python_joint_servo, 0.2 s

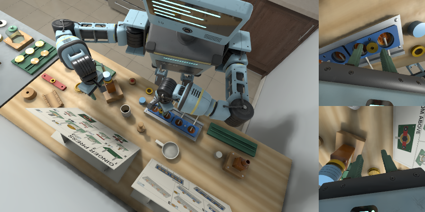R joints 126 80 -79 126 -79 103 -25, 381 -372 141, 0 0 -100, 95 -30 0, 46. L joints 121 7 -88 111 92 -91 -131, 362 -42 72, 1 0 -100, -82 -57 0, 44. Torso joints 370. Base. Camera 752 -49 888, -45 -1 -89, -19 98 8
right.servo_j([2.195, 1.388, -1.386, 2.203, -1.380, 1.790, -0.430])
right.gripper.move(0.046)
left.servo_j([2.119, 0.126, -1.539, 1.936, 1.604, -1.590, -2.290])
left.gripper.move(0.044)
torso.move(0.370)
base.move(0.000, 0.000, 0.000)

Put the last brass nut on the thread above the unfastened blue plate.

right.servo_j([2.171, 1.545, -1.357, 2.160, -1.405, 1.821, -0.651])
left.servo_j([2.152, 0.197, -1.489, 1.992, 1.659, -1.628, -2.250])
